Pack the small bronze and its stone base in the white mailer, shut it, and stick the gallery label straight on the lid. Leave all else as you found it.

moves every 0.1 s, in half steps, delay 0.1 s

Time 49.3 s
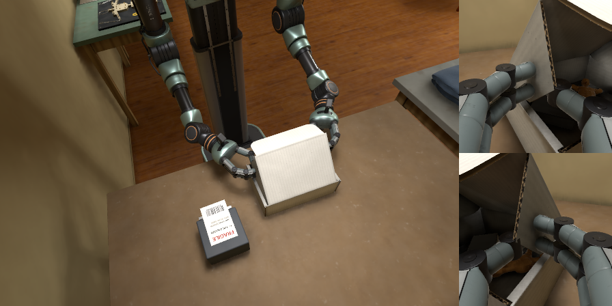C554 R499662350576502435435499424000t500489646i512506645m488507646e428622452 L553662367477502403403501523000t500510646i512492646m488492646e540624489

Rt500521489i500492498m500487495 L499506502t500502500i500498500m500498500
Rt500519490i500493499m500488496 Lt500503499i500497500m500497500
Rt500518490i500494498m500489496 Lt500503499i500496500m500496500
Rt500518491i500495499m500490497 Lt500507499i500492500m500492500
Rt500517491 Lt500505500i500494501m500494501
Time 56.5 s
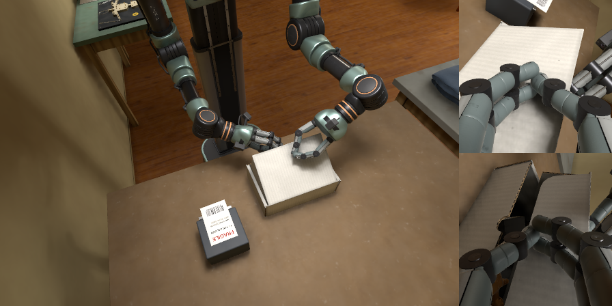C554 R519661369591537483534408480000t500495645i512505646m488504646e436623451 L531650356424556467443466574000t500504645i512495646m488495646e547616449

R499502502 L497502505
R499506502 L496506509496502498500
R498508504 L495510511495502497500
R498510504 L494514513493504496500
R497510505 L493518514493506496500
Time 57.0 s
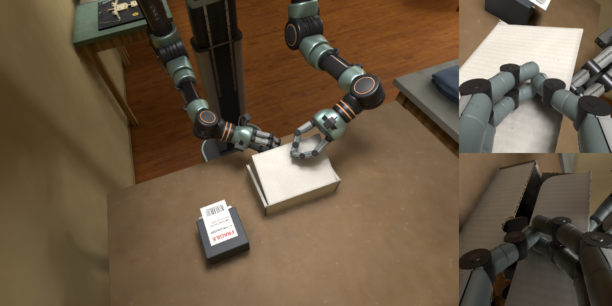C554 R519663369591538483534408480000t500495645i512505646m488503646e435623451 L530651357425556466443469576000t500504645i512495646m488494647e546617451

R497508505 L492522516491508496500
R496508507 L493524519491508496500
R496506507 L494526517491508496500
R496504507 L494526517491508496500i500502499
R495502506 L494526517491508496500
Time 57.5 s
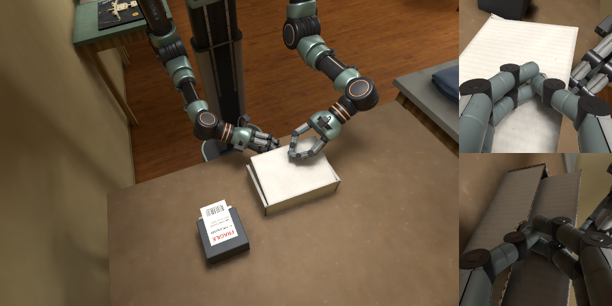C554 R518666371591538484534408480000t500495645i512505646m488502645e435622452 L529656360424556466447479582000t500504645i512495646m488493647e545618454

R489500508i500499500 L495528515491506496500
R475492515t500497500i500503501m500505501 L496528513491506496500
R455486518499500497500t500490501i500510501m500513502 L495526511491508496500
R428488507498502490500t500485501i500514501m500516501 L496522509493508496500
R404490482496504485500i500512500m500514500 L496522509493506496500
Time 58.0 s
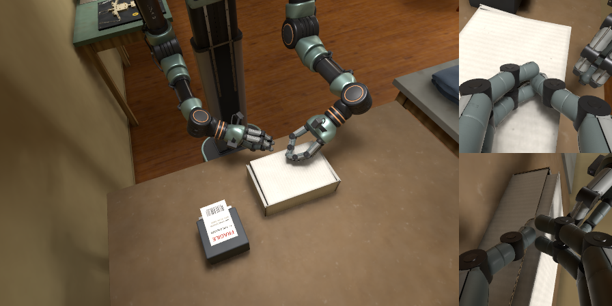C554 R511665374592537483533408480003t500489645i512510646m488509647e430622455 L528662362424556466452488587000t500504645i512495646m488494647e545619456

R392492452495506482500i500508500 L496522507493504496500
R394494430497506483500t500497500 L497520505495504497500
R400494418496506485500 L499514502
R405492413496506485500 L502508501
R407490412496506485500
